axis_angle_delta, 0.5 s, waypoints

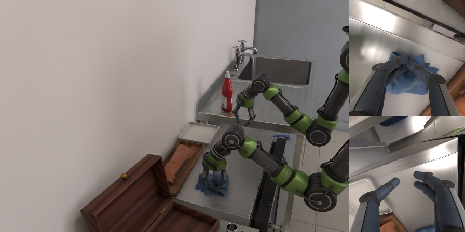R 512 -304 78, 3 3 -100, -93 37 -2, 28, tips 0 -24 146, 12 22 146, -12 22 146. L 571 173 38, -4 -1 -100, 99 14 -4, 0, tips 0 8 145, 12 -6 148, -12 -7 146. Base. Camera 413 1146 856, 27 -85 -46, -96 -28 -5

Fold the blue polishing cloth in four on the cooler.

right position: 0.0 0.0 0.0; thumb: 0.0 0.0 0.0; index: 0.0 0.0 0.0; middle: 0.0 0.1 0.0
left position: 1.9 -1.0 0.2; rotation: -0.01 -0.03 -1.00 2.9; thumb: 0.0 -1.0 -0.4; index: 0.0 1.1 -0.5; middle: 0.0 0.8 -0.3
base: 0.0 0.0 0.0
